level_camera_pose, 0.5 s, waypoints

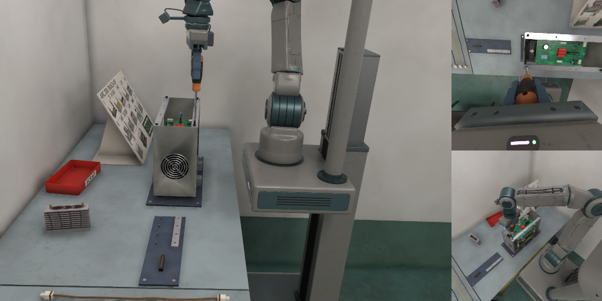R -72 236 1139, 0 100 0, -17 0 99, 32. Base. Camera 639, 2 38 93, 100 -6 0
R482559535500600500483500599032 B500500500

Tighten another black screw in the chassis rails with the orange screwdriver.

R482559535500600500569500573023
